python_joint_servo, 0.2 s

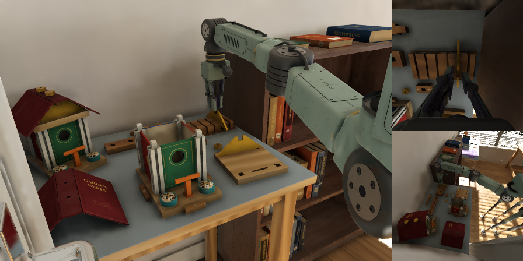R joints 25 100 -90 27 95 -100 2, 916 -137 93, -1 0 -100, 0 -100 0, 19. Torso joints 593. Base. Camera 77 354 432, 82 -40 -41, -45 -89 -4
arm.servo_j([0.433, 1.754, -1.571, 0.465, 1.659, -1.743, 0.035])
arm.gripper.move(0.019)
torso.move(0.593)
base.move(0.000, 0.000, 0.000)

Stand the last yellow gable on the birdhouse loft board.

arm.servo_j([0.490, 1.740, -1.655, 0.583, 1.734, -1.664, 0.093])
torso.move(0.591)
